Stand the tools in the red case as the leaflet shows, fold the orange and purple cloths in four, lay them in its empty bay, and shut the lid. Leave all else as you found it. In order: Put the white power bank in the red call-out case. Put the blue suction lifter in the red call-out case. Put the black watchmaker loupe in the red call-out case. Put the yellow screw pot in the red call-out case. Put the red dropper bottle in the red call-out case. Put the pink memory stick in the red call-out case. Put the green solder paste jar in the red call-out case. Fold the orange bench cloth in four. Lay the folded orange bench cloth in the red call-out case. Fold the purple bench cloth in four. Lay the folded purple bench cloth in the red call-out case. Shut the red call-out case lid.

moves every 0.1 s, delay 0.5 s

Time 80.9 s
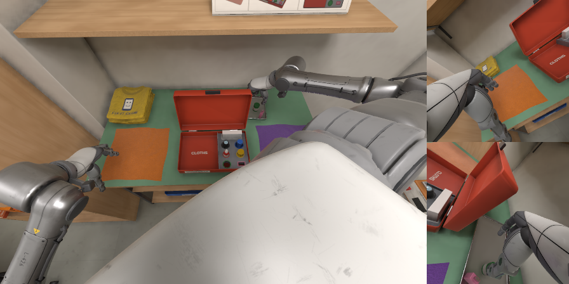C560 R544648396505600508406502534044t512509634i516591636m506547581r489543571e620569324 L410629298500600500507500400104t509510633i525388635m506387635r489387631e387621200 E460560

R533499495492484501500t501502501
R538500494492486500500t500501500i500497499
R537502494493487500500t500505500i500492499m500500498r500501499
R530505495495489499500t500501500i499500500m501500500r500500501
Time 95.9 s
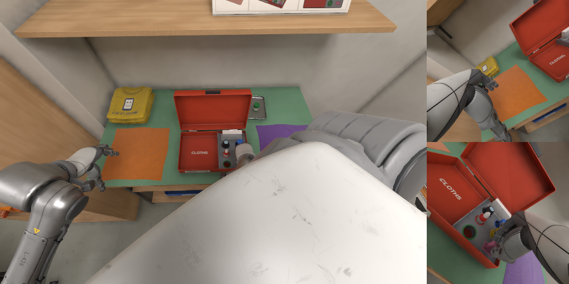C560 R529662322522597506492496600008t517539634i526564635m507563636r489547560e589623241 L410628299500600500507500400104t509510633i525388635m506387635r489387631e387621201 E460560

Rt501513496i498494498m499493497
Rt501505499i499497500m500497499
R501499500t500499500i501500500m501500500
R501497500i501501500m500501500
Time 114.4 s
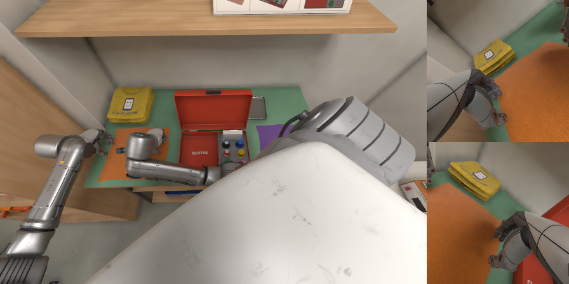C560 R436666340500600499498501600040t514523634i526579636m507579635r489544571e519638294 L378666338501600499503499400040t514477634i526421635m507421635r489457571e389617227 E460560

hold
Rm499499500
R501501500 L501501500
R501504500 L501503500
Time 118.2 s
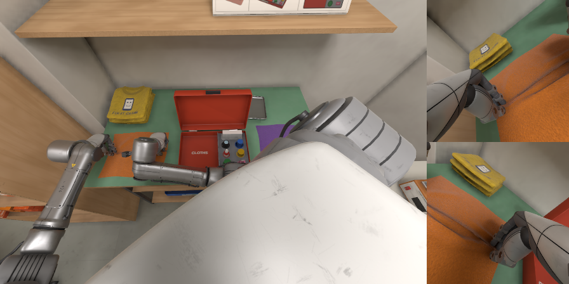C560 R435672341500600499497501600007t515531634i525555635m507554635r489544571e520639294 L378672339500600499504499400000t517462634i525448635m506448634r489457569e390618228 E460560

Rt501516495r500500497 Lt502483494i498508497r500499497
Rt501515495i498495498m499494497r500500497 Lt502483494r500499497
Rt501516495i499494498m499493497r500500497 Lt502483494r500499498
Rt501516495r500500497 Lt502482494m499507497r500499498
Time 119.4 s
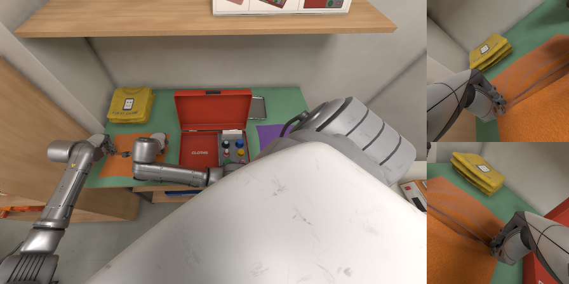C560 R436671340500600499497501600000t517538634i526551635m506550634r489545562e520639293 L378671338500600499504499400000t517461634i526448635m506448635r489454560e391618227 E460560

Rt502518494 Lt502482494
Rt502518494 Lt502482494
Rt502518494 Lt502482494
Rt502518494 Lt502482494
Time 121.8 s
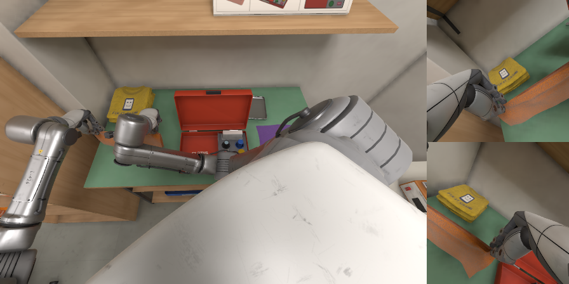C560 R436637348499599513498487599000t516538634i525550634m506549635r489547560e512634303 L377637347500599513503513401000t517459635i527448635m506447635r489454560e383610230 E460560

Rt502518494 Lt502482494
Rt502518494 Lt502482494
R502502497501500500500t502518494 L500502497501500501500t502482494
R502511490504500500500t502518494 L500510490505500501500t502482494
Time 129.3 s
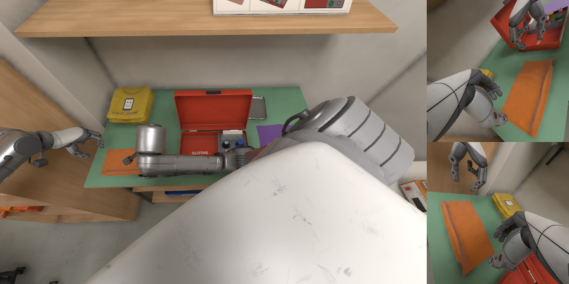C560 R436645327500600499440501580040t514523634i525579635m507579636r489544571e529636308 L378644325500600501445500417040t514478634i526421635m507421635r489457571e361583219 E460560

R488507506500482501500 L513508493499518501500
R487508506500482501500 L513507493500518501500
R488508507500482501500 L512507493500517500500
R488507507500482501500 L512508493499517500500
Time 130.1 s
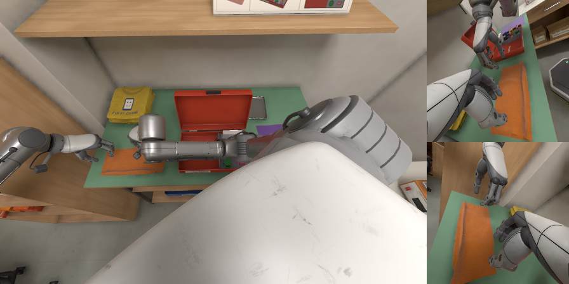C560 R426651331501600500411501545040t514523634i525579635m507579636r489544571e531630322 L387651320499600501413500450040t514478634i526421635m507421635r489457571e363584224 E460560

R486509506499483501500 L514509493500517501500
R481513504500486501500 L520514494499514501500e508505515
R477518502500491501500 L524520496499509500500e510509513
R477521500500496500500 L524521498
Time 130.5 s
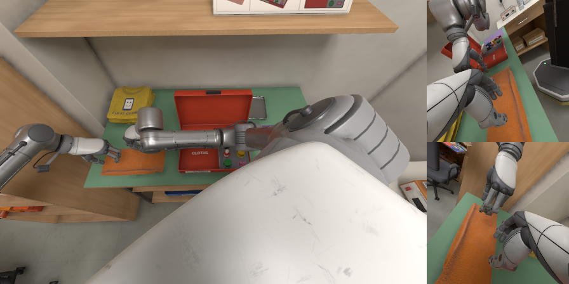C560 R420655334501600500402501519040t514523634i525579635m507579636r489544571e530624330 L392655317499600500403499476040t514478634i526421635m507421635r489457571e365585229 E460560

R481521499 L520520499
R487519498 L514519499
R494516499500500501500 L507516500
R499510499 L503509500
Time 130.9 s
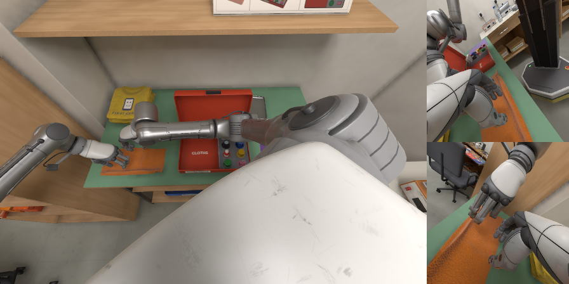C560 R411661336501600500400501499040t514523634i525579635m507579636r489544571e523619335 L400661315499600500400499496040t514478634i526421635m507421635r489457571e368588234 E460560

L502503499
hold
hold
hold
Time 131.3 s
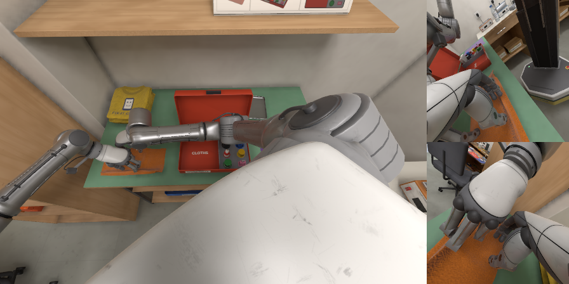C560 R405670336501600500400501498040t514523634i525579635m507579636r489544571e517620332 L406670315499600500400499497040t514478634i526421635m507421635r489457571e372593236 E460560

hold
L500498499
R501498499
hold
hold
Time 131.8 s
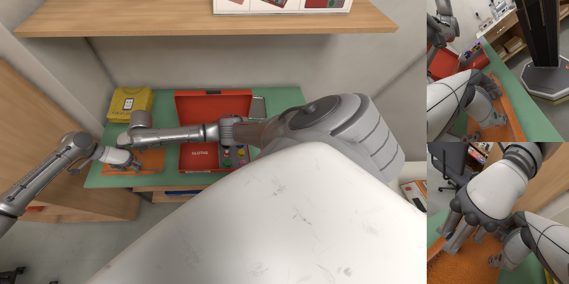C560 R405671336501600500400501498040t514523634i525579635m507579636r489544571e517620332 L406671315499600500400499497040t514478634i526422635m507421635r489457571e372594235 E460560

hold
R501500499 L500500499
R501503499 L500502499
R500505499 L501503499
R500505499 L502503499
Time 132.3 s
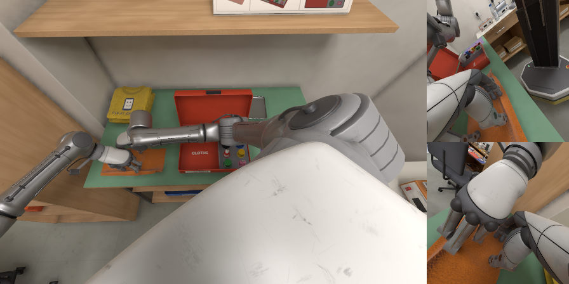C560 R405671336501600500400501498040t514523634i525579635m507579636r489544571e517620332 L406671315499600500400499497040t514478634i526421635m507421635r489457571e372594235 E460560

R502506499 L501503499
Lm500500501
hold
Rm500502500 Li500498501
hold
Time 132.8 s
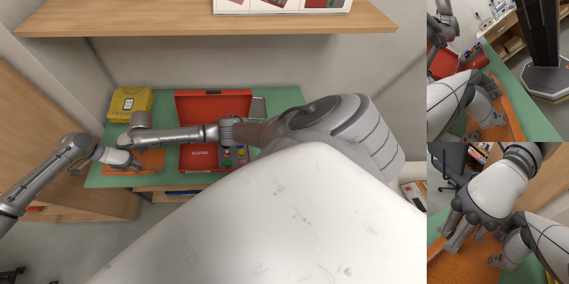C560 R404672336500600500400500498039t514522634i525578635m507577635r489544571e517621332 L405672315499600500400499497040t514478634i526422635m507421635r489457571e372594236 E460560

Rm500502501 Lm500499501
Lt500499499
R501505499t500503500i500497500m500498501 Lt501496500i500503500m500503500
Rt501504500i500496500m500496500 Lt501495500i500505500m500505500
Rt501505500i500496500 Li500505500
R502504500i500496500m500496500 L500503499t501495500i500505500m500505500
R502505500t501505500i500496500m500496500 Li500505500m500505500
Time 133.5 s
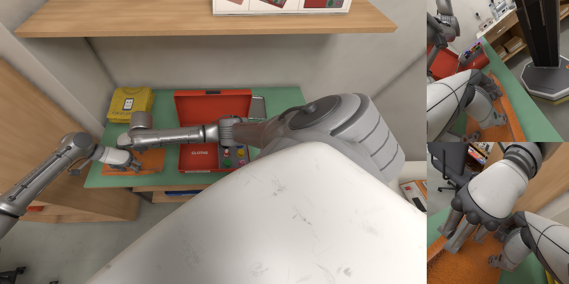C560 R404672336500600500400500498039t514523634i525578635m507578635r489544571e517621332 L405672315499600500400499497039t514477634i526422635m507422635r489457571e372594236 E460560

Ri500496500m500496501 Lt501496500i500506500m500505500
Rt501505500i500496500m500496501 Lt501496500i500506500m500505500
Rt501505500i500496500m500496500 Lt501495500i500506500m500505500
Rt501505500i500496500m500495500 Li500506500m500505500
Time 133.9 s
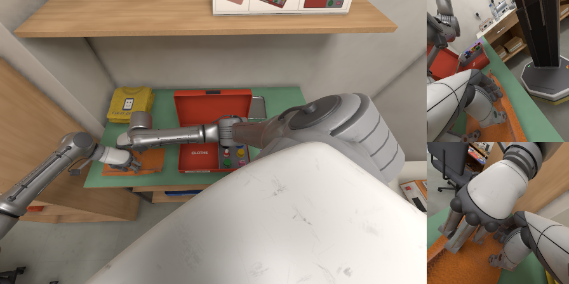C560 R404672336500600500400500498033t514525634i525575635m507574635r489544571e516621332 L405672315500600500400500496030t515472634i526426636m507427635r489457571e372594236 E460560

Rt501505500i500496500m500496500 Lt501495500i500506500m500505500
Rt501506500i500496500m500496500 Lt501495500i500507500m500505500
Rt501506500i500496500m500496500 Lt501495500i500507500m500505500
R501505499500500500500t500502499i500496500m500496500 Lt501495500i499507500m500505500
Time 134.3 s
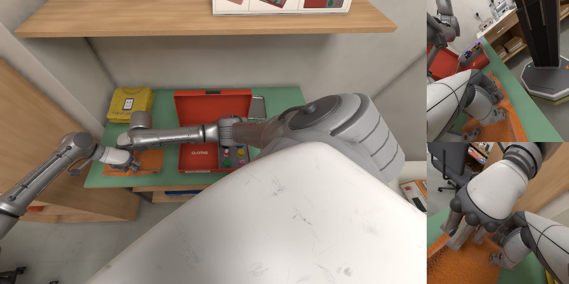C560 R404672336500600500400500498026t515528634i526570635m507569635r489544571e516621332 L405672315500600500400500496020t515468634i526432636m507433635r489457571e372594236 E460560

Ri500495500m500496500 Lt501495500i499507499m500505500
Ri500495500m500496500 Lt501494500i499504499m500505500
Ri500495500m500496500 Lt501494500i500502499m500506500
Ri500495500m500496500 Lt501496499i500502499m500501499
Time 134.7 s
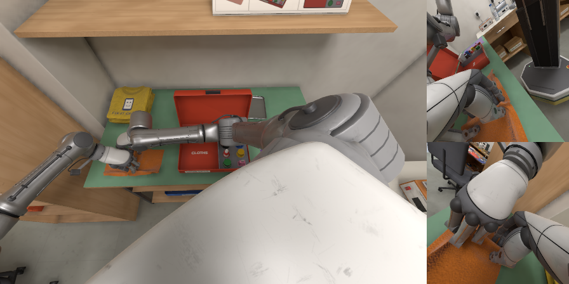C560 R404672336501600500400501498018t515531635i526565635m507564635r489544571e516621332 L405672315499600500400499496008t516463635i526440636m507439635r489457571e372594236 E460560

Ri500495500m500496500 Lt501490497i499507499m499505498r500500499
R503506500i500495500m500496500 Lt502483494i498510497m499508496r500500497
Ri500495499m500496500 L500503499t502479492i497512496m499511495
R503506500i500499500m500496501 Lt502479492r500500497
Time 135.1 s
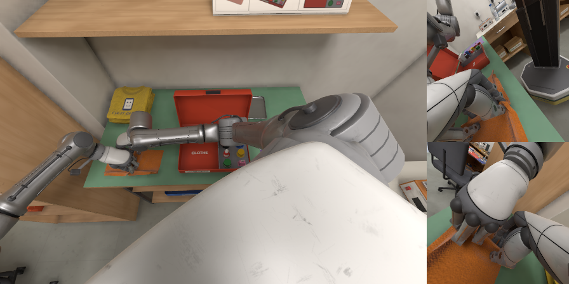C560 R404672336500600500400500497012t515531634i526559635m507559635r489544571e516621332 L405672315499600500400499497001t517461635i526443636m507443636r489457571e372594236 E460560

Ri500499500m500500501 Lt502480493r500500497
Rt501508499i499497499m499498499r500500499 Lt502480493r500500497
Rt501515497i498493498m499496497r500500497 L501504499t502480493r500500497
Rt502519495i497492497m499493496 Lt502480493r500499497
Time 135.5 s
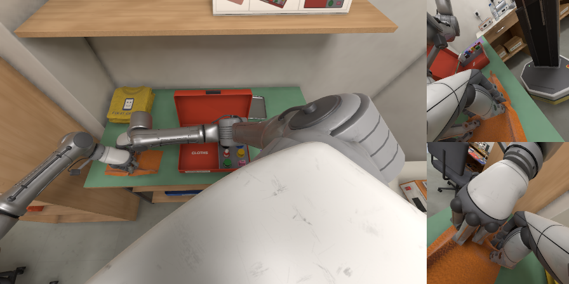C560 R404672336500600500400500497007t515531634i526554636m507555635r489544571e517621332 L405672315499600500400499497000t517459635i527445636m507443636r489457569e372594236 E460560

R502506500t501516495i497492497r500500497 Lt502480492r500499497
Rt501516495m500494497r500500497 Lt502480492r500499497
Rt501515496i498492497r500500497 Lt502480493r500499498
Rt501515496r500500497 Lt502480493r500499498
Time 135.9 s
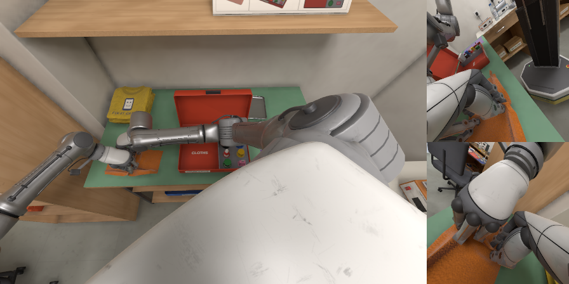C560 R404672336500600500400500497001t516535634i525552635m506552634r489544570e516621332 L405672316499600500400499497000t517459635i527446636m507443636r489456565e372594236 E460560

Rt501516495i498491496m499494497r500501497 Lt502480493r500499499
Rt501516495m499493497r500501497 Lt502480493r500499499
R502502500t501516495r500501497 L500500499t502480493
R502494501t501517495 L500492498t502480493
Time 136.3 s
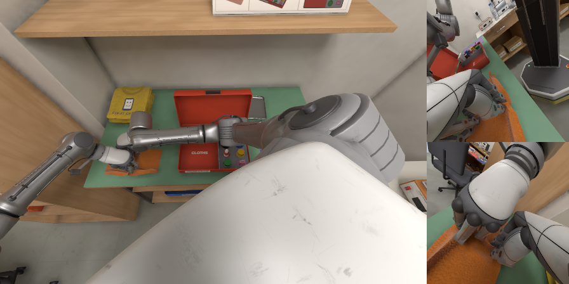C560 R404672336500600500400500497000t516536633i524551635m507551634r489544566e516621332 L405672316499600500400499497000t517459635i527446636m507444636r489455562e372594236 E460560

R501487501t502517495m498493497r500501498 L500486499t502480493
R501483500t502517495 L501482498t502480493
R502486499t502517495r500501499 L502486497t502480493
R502492499t502517495m499493496 L502493498t502480493
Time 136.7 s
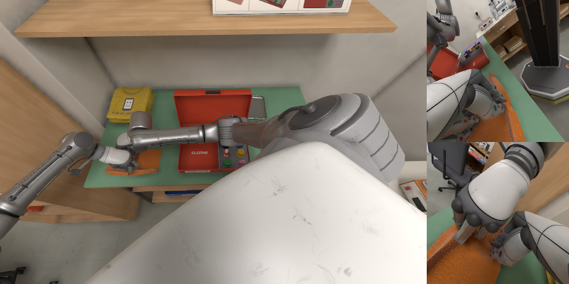C560 R404672336501600500400501497000t516536634i525550634m508551634r489545562e516621332 L405671315499600500400499497000t517459635i527446636m507444636r489454560e372594236 E460560

Rt502517495 L501498499t502480493
Rt502517494 Lt502480493
Rt502517494 Lt502480493
Rt502517494 Lt502480493
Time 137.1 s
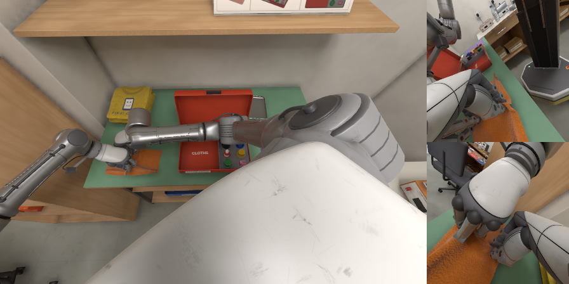C560 R405666336500600500400500498000t516536634i525550634m506551635r489546561e517620333 L406665315499600500400499497000t517459635i527446636m507444636r489454560e371591234 E460560

Rt502517494 Lt502480493
R502498500t502517495 L501498499t502480493
R502490501t502517495 L501489499t502480493
R502480501t502517494 L501478499t502480493
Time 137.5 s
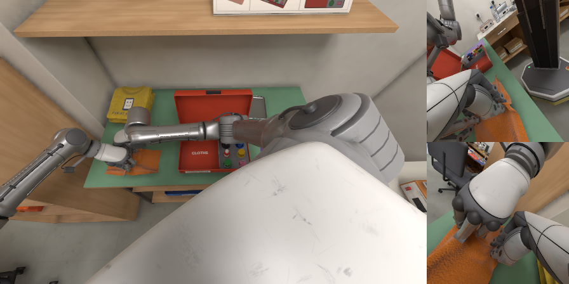C560 R405666336501600500400501498000t516536634i525550634m505550634r489546560e517619333 L406665315499600500400499497000t517459635i527446636m507444636r489454560e371591234 E460560

R503468501t502517494 L503468500t502480493
R505460501t502517494 L505461500t502480493
R508456502t502517494 L509458500t502480493
R511458503t502517495 L510460502t502480493e493480506
R510465503t502517495 L510469502t502480493
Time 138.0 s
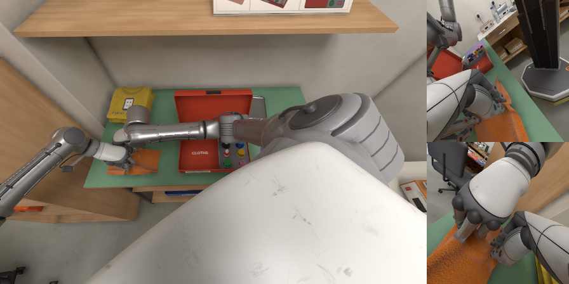C560 R405662336500600500400500498000t516536634i525550634m505550634r489546560e517619334 L406661315499600500400499497000t517459635i527446636m507444636r489454560e369589234 E460560

R508476503t502517494 L508478501t502480493
R505487502t502517494 L504489500t502480493
Rt502517494 L501496499t502480493
Rt502517494 Lt502480493
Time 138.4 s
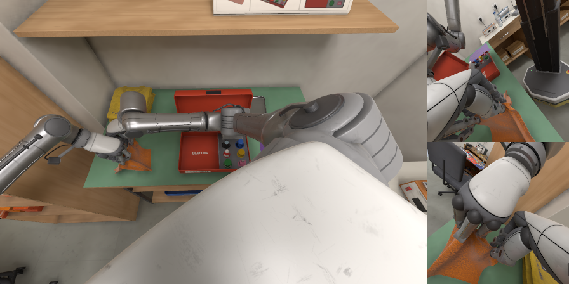C560 R408644337500600500400500498000t516536634i525550634m505550634r489546560e519614340 L409644316499600500400499497000t517459635i527446636m507444636r489454560e365582234 E460560

Rt502517495 Lt502480493
Rt502517495 L501500499t502480493
Rt502517495 Lt502480493
Rt502517494 Lt502480493
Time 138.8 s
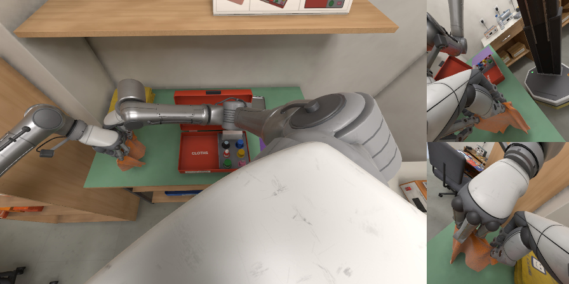C560 R410638337500600500400500498000t516536634i525550634m505550634r489546560e519612342 L411638316499600500400499497000t517459635i527445636m507443636r489454560e364579235 E460560

R501499500t502517494 Lt502480493
R504499501t502517494 L503500500t502480493
R514501505t502517494 L514502503t502480493
R526502509t502517494 L526504507t502480493
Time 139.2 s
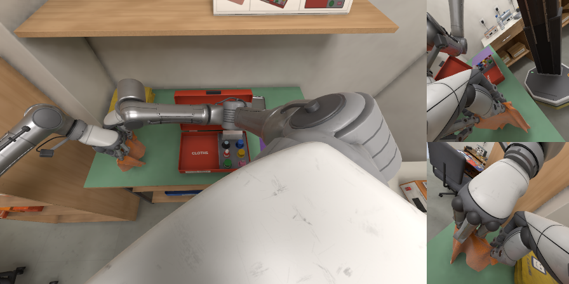C560 R410638337501600500400501498000t516536634i525550634m505550634r489546560e519612342 L411638316499600500400499497000t517459635i527445636m507443636r489454560e365579235 E460560

R537503513t502517495 L536505511500501500500t502480493
R542504515t502517495 L542505512t502480493
R543504513500499501500t502517495 L544505511t502480493
R542504511t502517494 L542505508t502480493
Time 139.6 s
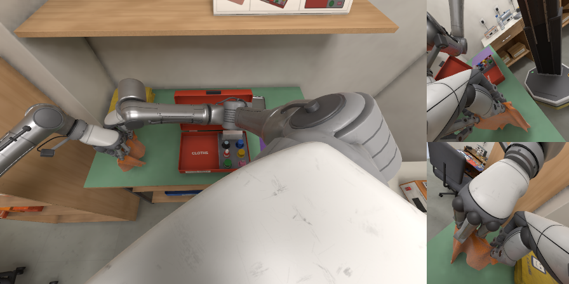C560 R412638338501600500400501498000t516536634i525550634m505550634r489546560e522612343 L413638317499600500400499497000t517459635i527445636m507443636r489454560e366580237 E460560

R540504508500500501500t502517494 L540504505t502480493
R539503506500500501500t502517494 L539504503501500501500t502480493
R538502504t502517494 L538504501t502480493
R537502502500500501500t502517495 L537503500500500502500t502480493e515504517
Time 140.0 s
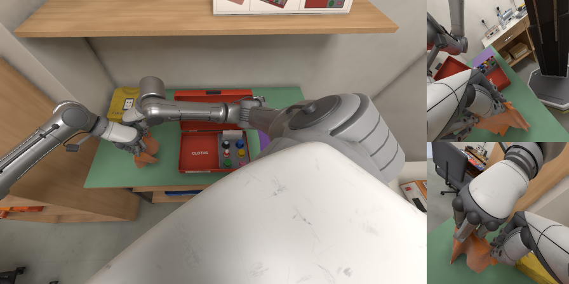C560 R428640343499600500400499497000t516536634i525550634m505550634r489546560e538613344 L429640322499600500400499498000t517458635i527445636m507443636r489454560e371584245 E460560

R537502501500500502500t502517495 L536503499t502480493e515503517
R537503502t502517495 L536503499500500502500t502480493
R536503501500500501500t502517494 L537503499t502480493
R536504501500500502500t502517494 L536504499501500502500t502480493
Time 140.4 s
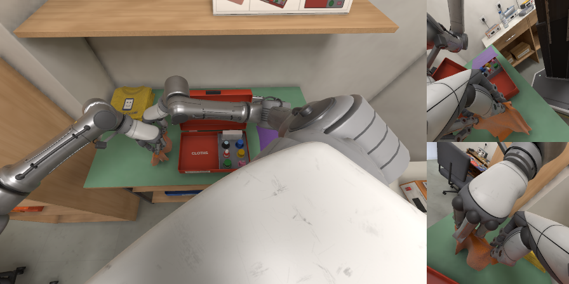C560 R445642346498600500400498497000t516536634i525550634m505550634r489546560e556612343 L446642325498600500400498498000t517458635i527445636m507443636r489454560e378587252 E460560

R535507501500500502500t502517494 L534507498501499502500t502480493
R533510501500500502500t502517494 L533511498500500502500t502480493
R530513501501500502500t502517495 L531514499500500502500t502480493
R529516501501499503500t502517495 L529516499500500503500t502480493
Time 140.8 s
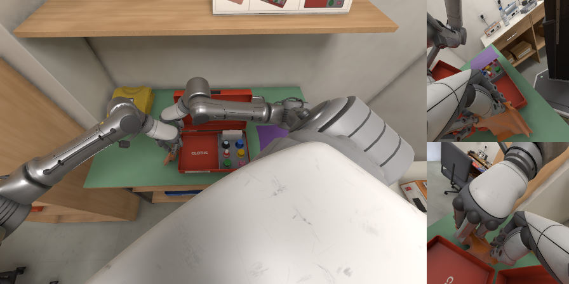C560 R460643346495600500400495497000t516537634i525550634m505550634r489546560e573609339 L461643325495600499400495498000t517458635i527445636m507443636r489454560e385588259 E460560

R527518501500499503500t502517495 L526518498501500503500t502480493
R525519500500500502500t502517494 L524520498501500503500t502480493
R522519500500500502500t502517494m500493496 L522520498t502480493
R520518501500500503500t502517494 L520519498500500502500t502480493
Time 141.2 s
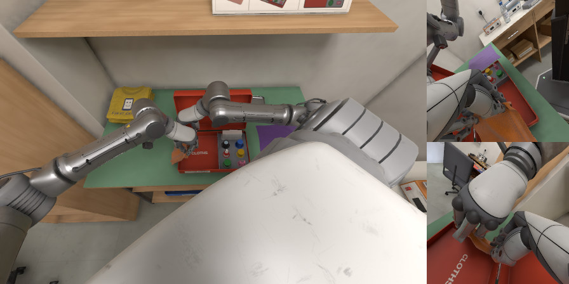C560 R474648347491600500400491497000t516537634i525550634m505550634r489546560e589605333 L474648326491600499400491497000t517458635i527445636m507443636r489454560e394592266 E460560

R518518501t502517494 L518519498500500503500t502480493
R517518500501500502500t502517495 L516519498501500503500t502480492
R515517500501500502500t502517495 L514517498501500502500t502480492
R511514500501500502500t502517495 L511514498t502480493
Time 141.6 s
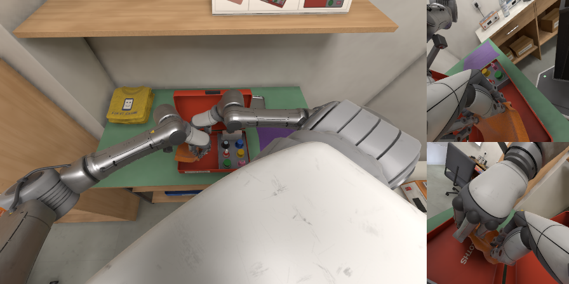C560 R484656347487599499401487497000t516537634i525550634m505550634r489546560e599601327 L485656326487599499401487497000t517458635i527445636m507443636r489454560e403596269 E460560

R506508500t502517494 L507509498t502480493
R502502500t502517494 Lt502480493
Rt502517494 Lt502480493
R500499500500500500500t502517494 L500499497500500501500t502480493
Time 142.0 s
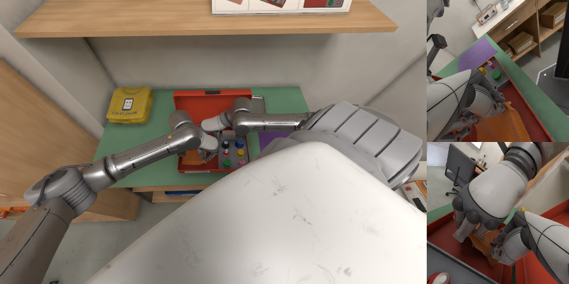C560 R491664347483599499401483497000t516537634i525550634m505550634r489546560e604599322 L491664326483599499401483498000t517459635i527445636m507443636r489454560e410599271 E460560

Rt502517495 Lt502480493
Rt502517495 L500500498500500500500t502480493
Rt502517495 Lt502480493
Rt502517494 Lt502480493
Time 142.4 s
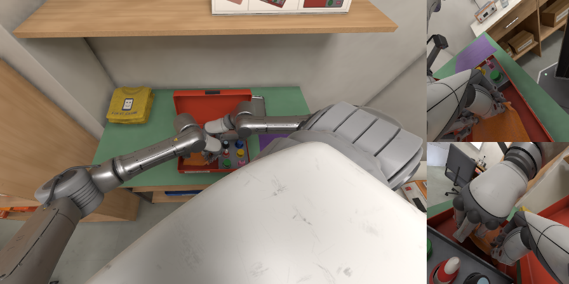C560 R492666347483598500402483497000t516537634i525550634m505550634r489546560e605599321 L493666326483599500401483497000t517458635i527445636m507443636r489454560e412600271 E460560

Rt502517494i498493497 Lt502481493
Rt501510497i500501500m501501499r500499503 L500499497t501489495i497503498m499503497r500501503
R500498500t499499500i501514502m502515501r500499506 Lt499504498i500488501m500491499r500501506
R500497500t499491500i501520502m502522501r500500508 L500498498t498513499i499483500m500484499r500504508
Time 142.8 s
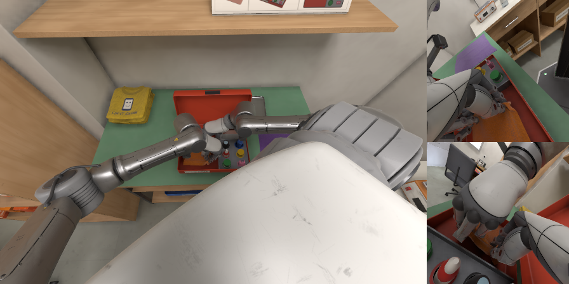C560 R492666347483598499402483497000t516537634i525551634m505550634r489546560e605598322 L493666326483598499402483497000t517458635i527445636m507443636r489454560e412600271 E460560

R500496499t498488501i500521500m501521501r500499506 L501496499t497516500i500482499m500484500r500502508
R500493498t499491500i499513499m500511500r500499505 L501492499t498512501i499490499
R501491498i499505499r500498503e501498500 L501488498t499504501
R502490499 L499483499
R502488499 L493477499500499500500t500499500m500501500
